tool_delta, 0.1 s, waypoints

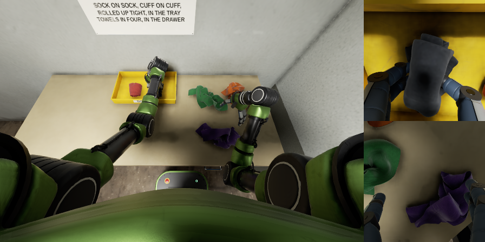R 274 636 369, 0 100 0, 61 0 -79, 126, tips 0 -75 145, 12 74 147, -12 74 146. L -174 720 606, 7 99 9, -99 6 8, 19, tips 0 18 146, 12 -18 147, -12 -18 147. Base. Head 0 63. Camera 1573, 0 89 45, 100 0 0

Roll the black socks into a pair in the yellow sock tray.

R500500500500500500500t500500500i500500500m500500500 L500500498499500500496t500498499i500501500m500502500 E500500
